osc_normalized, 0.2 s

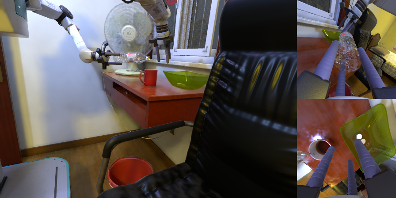R 795 -52 939, 33 16 -93, 90 26 36, 62. L 577 123 934, 72 -70 3, -61 -61 51, 58. Camera 266 -842 947, 46 85 -26, 88 -47 6

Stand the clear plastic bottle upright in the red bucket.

[-0.109, 0.014, 0.027, 0.051, 0.100, 0.022, -0.07, -0.052, -0.003, -0.108, -0.050, -0.212, 0.011, 0.08]
